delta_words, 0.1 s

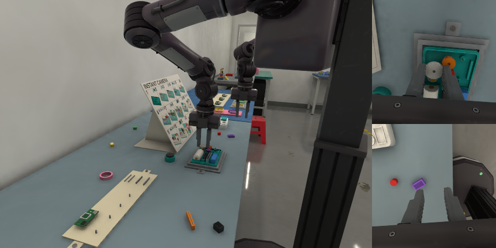R 267 281 1032, 0 100 0, 96 0 -29, 30. L 76 343 824, 0 100 -1, 95 0 -30, 25. Base. Camera 391, 1 31 95, 100 -3 0

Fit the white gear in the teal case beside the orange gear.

R tipaway 0 L down 1 tipaway 0 open 15 B500500500
